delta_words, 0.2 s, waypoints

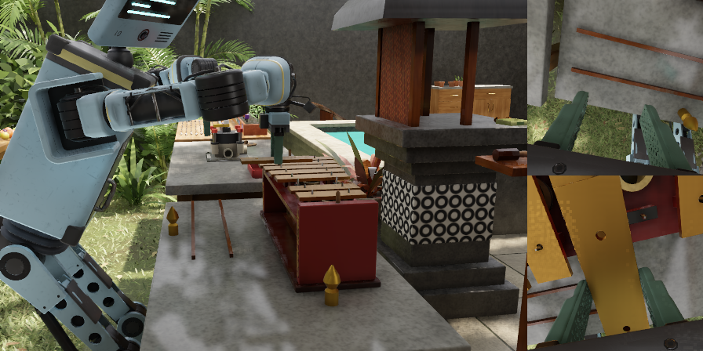R 32 242 1317, -2 100 1, 13 1 -99, 48. L -194 226 1729, 0 100 0, 14 -1 -99, 54. Base. Camera 506, 0 22 98, 100 1 0

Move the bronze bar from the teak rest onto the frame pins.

R right 50 near 17 tipaway 0 close 10 L right 0
